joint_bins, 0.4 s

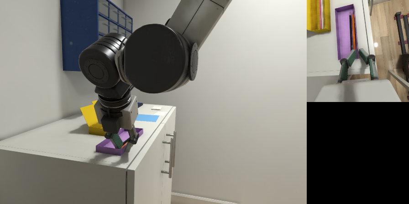R joints 11 57 149 -31 80 -97, 725 -262 22, 8 -53 -84, -100 -1 -9, 12. Torso joints 364. Camera 555 190 219, 20 -96 -17, -98 -21 4

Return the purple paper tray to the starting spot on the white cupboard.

128 128 128 128 128 128 0 128
